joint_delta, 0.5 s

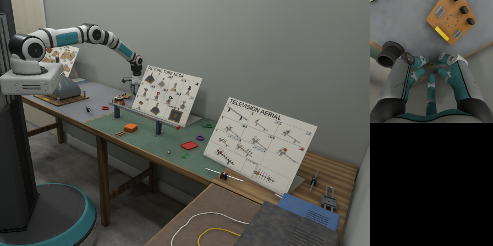R joints -45 76 47 -1 49 2, 595 526 33, 10 9 -99, 73 67 14, 32, tips 0 -24 147, 23 -8 146, 14 19 146, -14 19 146, -23 -8 146. Torso joints 697. Base. Camera 452 -1403 676, 23 89 -40, 97 -21 7

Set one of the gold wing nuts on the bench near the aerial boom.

R500522479500498500501t500500500i500500500m500500500r500500500l499500500 B500500500
